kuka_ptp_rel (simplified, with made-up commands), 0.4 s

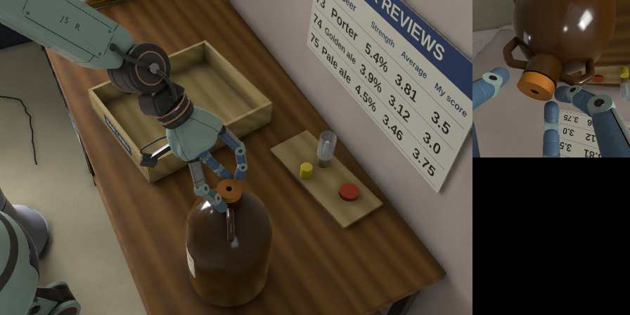R joints 23 1 126 -43 20 -24, 407 -247 298, 36 -45 -82, 77 63 0, 42, tips 0 -61 147, 11 7 147, -11 6 147. Torso joints 284. Base. Camera 74 -729 1042, 38 53 -76, 83 -56 2

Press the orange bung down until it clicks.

PTP_REL {A1 -2.46, A2 -0.45, A3 -2.60, A4 2.78, A5 3.63, A6 -1.46}
GRIP(42.0)
SET_middle({middle_x -0.6, middle_y -0.4, middle_z -1.0})
